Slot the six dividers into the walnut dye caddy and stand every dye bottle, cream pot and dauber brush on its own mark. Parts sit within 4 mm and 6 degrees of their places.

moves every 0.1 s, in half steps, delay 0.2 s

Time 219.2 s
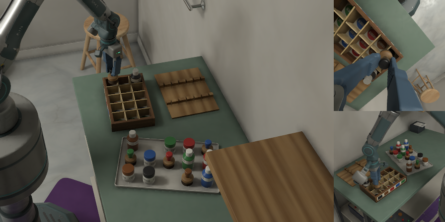C546 R454829629500600499432500573024e414690585

hold
R498496496500502500500
hold
R499498499
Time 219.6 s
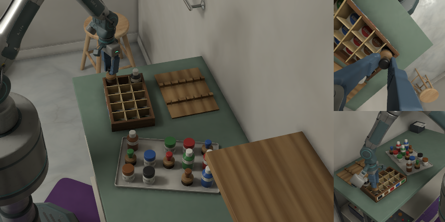C546 R453831632500600500432500573024e414691587

hold
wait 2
R501496496
hold
hold
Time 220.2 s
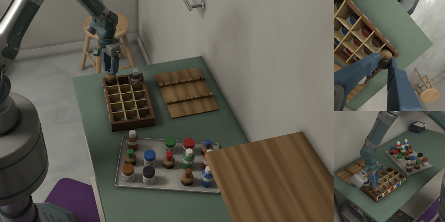C546 R453831632500600500432500574024e414691587

hold
R498504496
R498510496501500501500
R498516496
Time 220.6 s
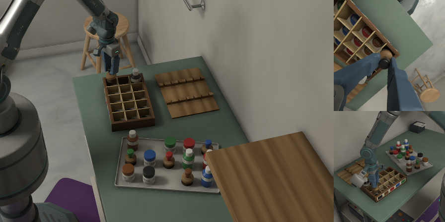C546 R453831631500600500432500574024e414691587

R500518497
R500526497
R500534497
R500536497
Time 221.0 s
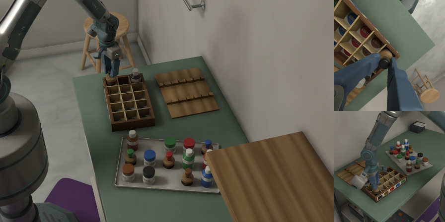C546 R453834631499600500432499574024e415693588

R499534499
R499526499
R499516499
R500506497
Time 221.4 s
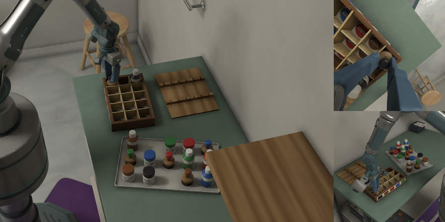C546 R453842631499600500432499574024e418698590

hold
hold
R500498497500500500510
hold
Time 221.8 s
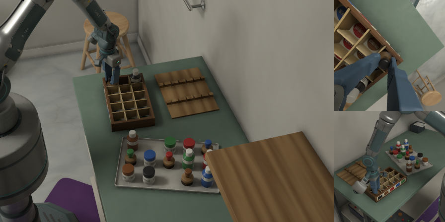C546 R453844631499600501432499574024e419699591

hold
hold
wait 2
R497492500
R497486500
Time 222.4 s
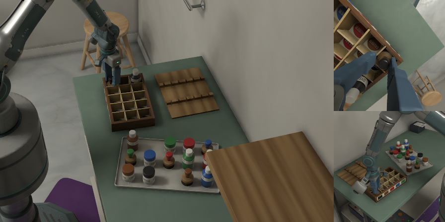C546 R453844631499600500432499574034e419699591

R497476500
R499470499
R499466499
R498470496
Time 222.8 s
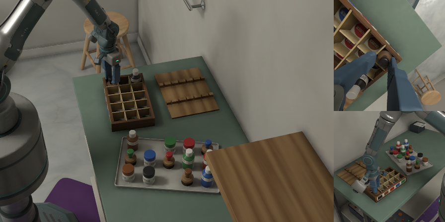C546 R453841632499600501432499574034e418698591

R500480497
hold
hold
hold
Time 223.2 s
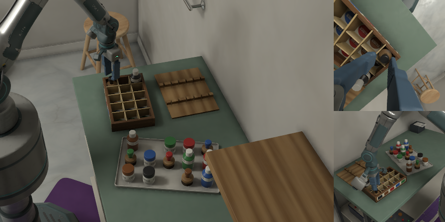C546 R453836631499600501432499574034e416695589

hold
R505484488500500500518
R514474475
R531476455
R544490437
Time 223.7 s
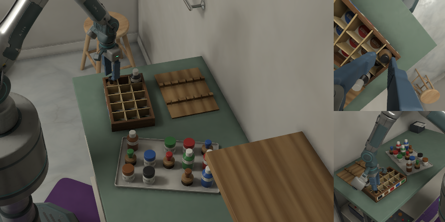C546 R453836631499600500432499574034e416694588

R556498424
R563500414
R564500409
R565502408
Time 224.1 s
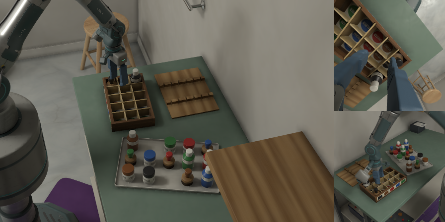C546 R461833620499600501432499574052e420692581

R563502409
R563502409
R563502409
R563502409
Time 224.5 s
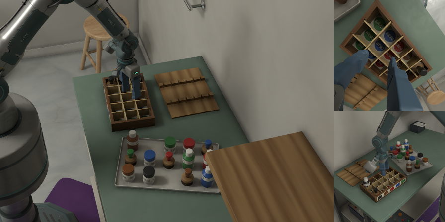C546 R475834602499600501432498574052e428692571

R565502410
R563502412
R563502412
R562502410497500497500
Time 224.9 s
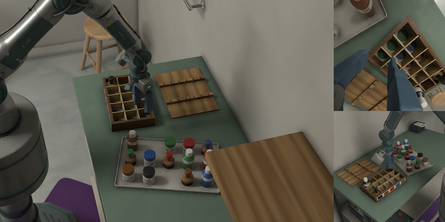C546 R488835584499600501432498574052e435694561

R563502412
R562502413
R557502417
R552504426
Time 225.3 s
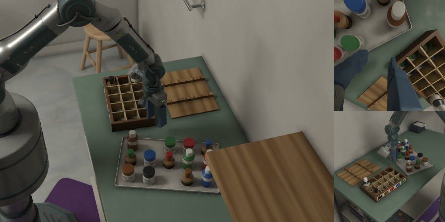C546 R501835567499600500432499573052e442698551

R539510443
R527518462
R512514481
hold
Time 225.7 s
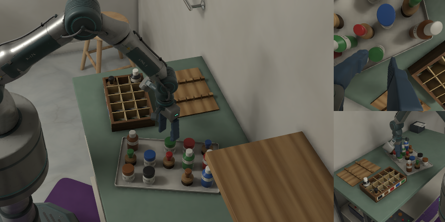C546 R512837552499600500432499573052e448703542

hold
hold
hold
hold
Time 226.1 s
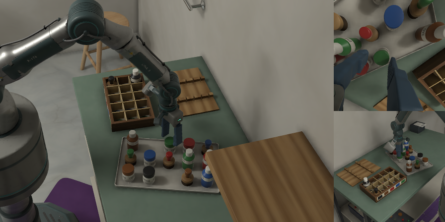C546 R514839549500600500432500574052e449705541

R497496503
hold
hold
R496498502
hold
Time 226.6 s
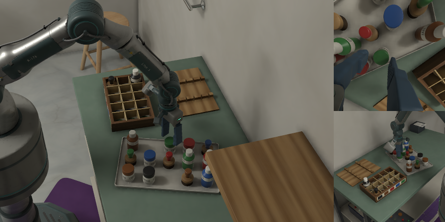C546 R514839550500600500432500574052e449705541

hold
R497504500
R497512500501498499500
R497520500
R497522500
R497520500
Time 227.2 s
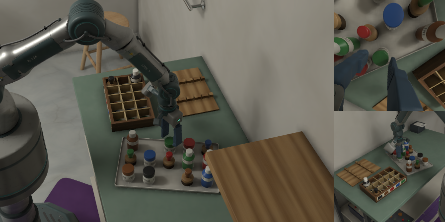C546 R514841550500600500432500573052e449706541

R497514500
R499508499
R499504499
hold
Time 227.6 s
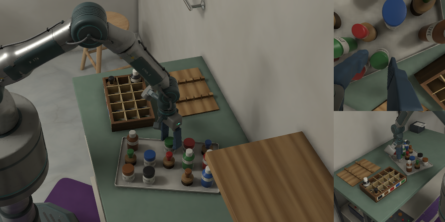C546 R514845550500600500432500573052e451708541

R499498499
hold
hold
hold
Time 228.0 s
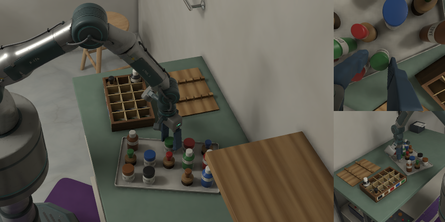C546 R514846549500600500432500573052e452709541

R499498501500500500487
hold
hold
R497496500
hold
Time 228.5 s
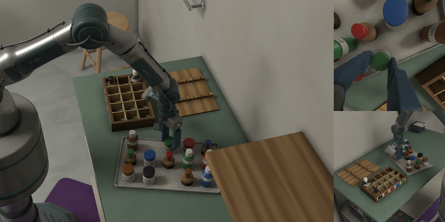C546 R514846549500600500432500573042e452709541

R497496500500500500496
hold
hold
R496478502
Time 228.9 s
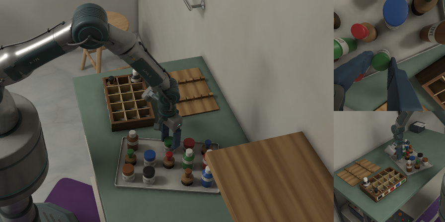C546 R514846549500600501432500573041e452709541

R493460504
R482448516
R464454529
R445460550
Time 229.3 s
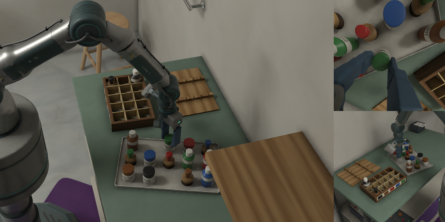C546 R514841550500600501432500573041e450707541

R430464566
R420466576
R417468576
R416474577
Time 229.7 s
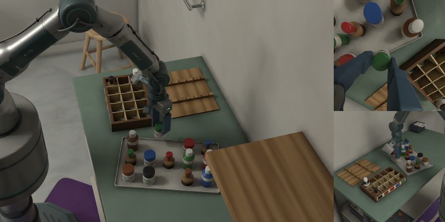C546 R503834560501600500432500573041e443698546

R416480577
R419488574
R426496567
R442508553
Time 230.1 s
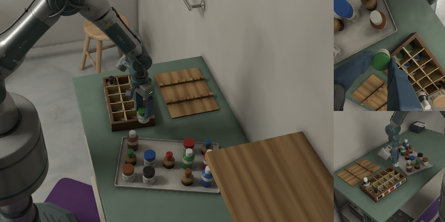C546 R486830575500600500432500573041e433690554

R460516537
R479512519
hold
hold
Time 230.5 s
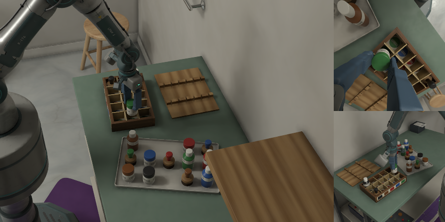C546 R476832585500600500432500573041e428688561

hold
hold
R500504497
R498510496
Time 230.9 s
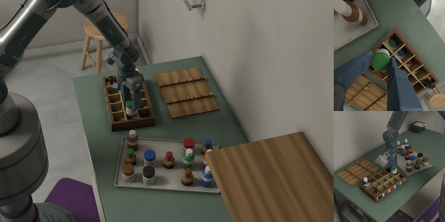C546 R476832585500600500432500573041e428688562

R498516496
R497518497
R499526499
R500532500
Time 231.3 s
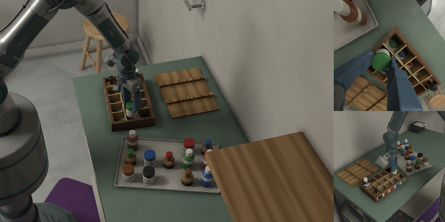C546 R476835585500600500432500573041e430689562

R497536500
R497534500
R497526500
R497516500
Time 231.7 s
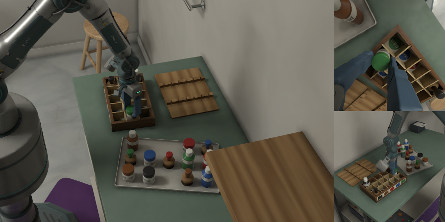C546 R476842585500600500432500573041e433693564

R497506500
hold
hold
R499500499500500500511
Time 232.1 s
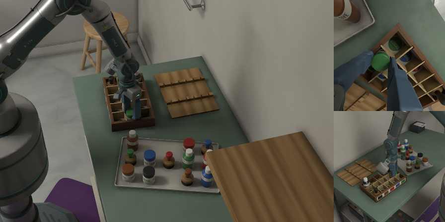C546 R476845585500600500432500573041e436696565

hold
hold
hold
hold
hold
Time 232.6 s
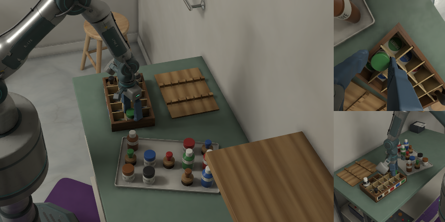C546 R476845585500600500432500573052e436696565

R497494500
R496486502
R499466501
R503450497
R519450485
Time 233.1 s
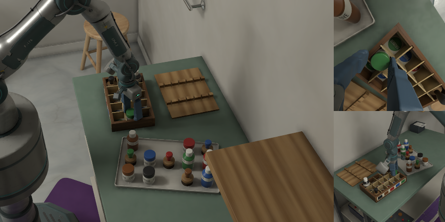C546 R476844585500600500432500573052e435696565

R536464473
R561482458
R580494446
R591500438
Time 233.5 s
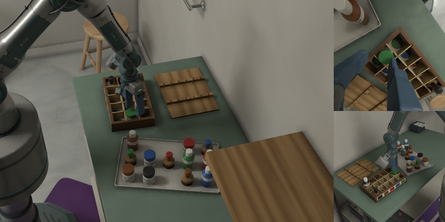C546 R479836583500600501432500573052e432691561

R595500433499502499500
R597498434
R596500434499500499500
R595500435
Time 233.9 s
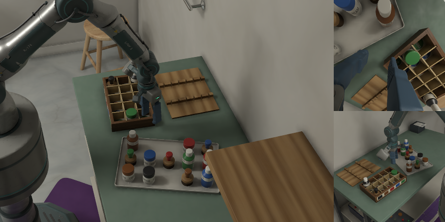C546 R497836571500600501432499573052e440696553

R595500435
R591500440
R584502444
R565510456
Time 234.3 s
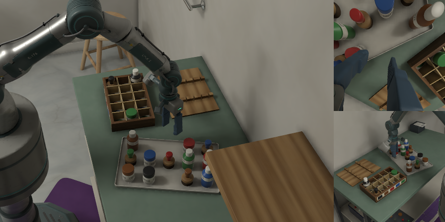C546 R517836558499600501432499573052e449706546

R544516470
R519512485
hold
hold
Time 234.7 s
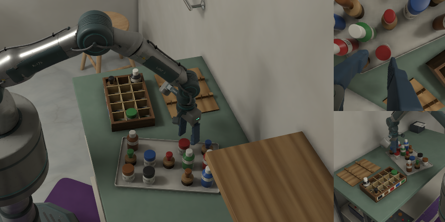C546 R531838549499600501432499573052e455716540

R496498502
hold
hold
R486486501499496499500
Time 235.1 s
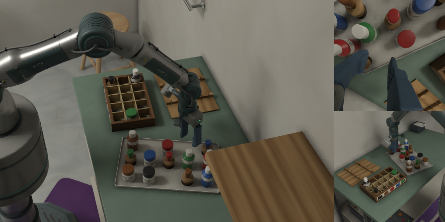C546 R532839548500600500432500573052e456717540

R472478498500492500500
R449478493500484500500
R433488488500478500500
R421496487500474500500
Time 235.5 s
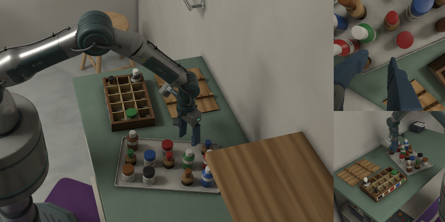C546 R530838548500600500430500571052e454714540

R421500489500474500500
R436508490500480500500
R455514493500486500500
R476514497499492503500
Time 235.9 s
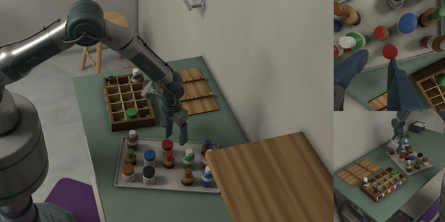C546 R516837546501600500419501559052e449704539

R490504499
hold
hold
hold
